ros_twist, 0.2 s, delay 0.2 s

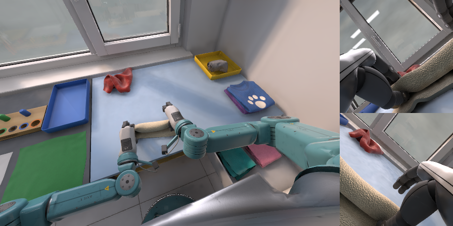R 486 -119 745, 46 4 -89, 89 -4 46, 67, tips 15 2 123, 21 84 125, 4 84 125. L 496 41 740, 77 -8 -64, -64 3 -77, 8, tips 16 -31 125, 22 -53 127, 4 -54 127. Base. Head -20 54. Camera 202 -25 1204, 55 -20 -81, -34 -94 0

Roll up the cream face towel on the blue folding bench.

right_twist: {linear: {x: -0.004, y: 0.000, z: 0.003}, angular: {x: 0.03, y: 0.41, z: 0.00}}
right_gripper: {position: 0.065}
right_thumb: {thumb_x: 0.000, thumb_y: 0.015, thumb_z: -0.003}
right_index: {index_x: 0.000, index_y: 0.000, index_z: 0.000}
right_middle: {middle_x: 0.000, middle_y: 0.000, middle_z: 0.000}
left_twist: {linear: {x: 0.000, y: 0.000, z: 0.000}, angular: {x: 0.00, y: 0.00, z: 0.00}}
left_gripper: {position: 0.000}
left_thumb: {thumb_x: 0.000, thumb_y: 0.000, thumb_z: 0.000}
left_index: {index_x: 0.000, index_y: 0.000, index_z: 0.000}
left_middle: {middle_x: 0.000, middle_y: 0.000, middle_z: 0.000}
cmd_vel: {linear: {x: 0.000, y: 0.000}, angular: {z: 0.00}}
head: {pan: 0.00, tilt: 0.00}
